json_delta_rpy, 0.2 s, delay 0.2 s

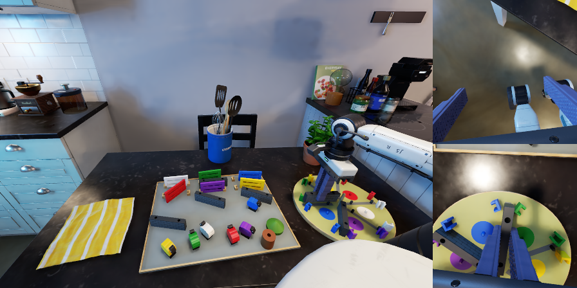R 219 -611 65, 0 0 -100, 77 -64 0, 14. L 396 194 200, 0 0 -100, 0 -100 0, 128. Base. Head -42 31. Camera 137 -61 526, 64 -57 -51, -67 -74 0

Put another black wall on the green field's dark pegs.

{"right": {"position": {"x": 0.6, "y": 0.5, "z": -3.3}, "grip": 0.00}}
